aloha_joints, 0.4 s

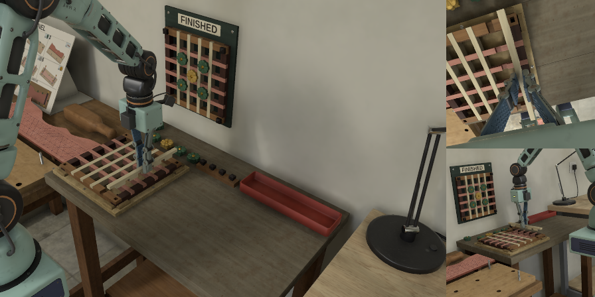R joints -2 20 8 115 -5 47 14, 450 65 75, -1 -2 -100, -1 -100 2, 11. Torso joints 320. Base. Camera -151 -636 725, 67 50 -55, 62 -78 5
[-0.038, 0.341, 0.145, 2.000, -0.086, 0.815, 0.242, 0.08, 0.320, 0.000, 0.000, 0.000]

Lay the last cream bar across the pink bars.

[-0.095, 0.380, 0.159, 1.995, -0.089, 0.778, 0.315, 0.04, 0.320, 0.000, 0.000, 0.000]
